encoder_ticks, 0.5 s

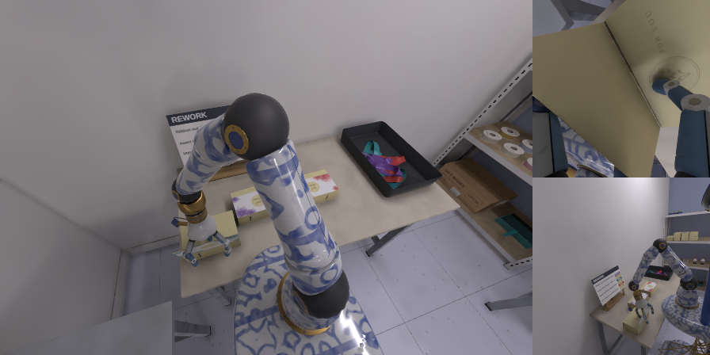R joints -17 30 24 120 2 48 98, 281 241 104, -35 0 -94, 48 -86 -18, 99, tips 0 -58 146, 50 29 146, -50 29 146. Torso joints 556. Base. Camera 12 129 774, 60 -18 -78, -29 -96 0
1850,2393,2324,3414,2065,2593,3163,99,0,-58,146,50,29,146,-50,29,146,556,0,0,2048

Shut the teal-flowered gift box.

1857,2460,2283,3287,2029,2641,3134,102,0,-58,146,53,31,146,-50,29,147,555,0,0,2048
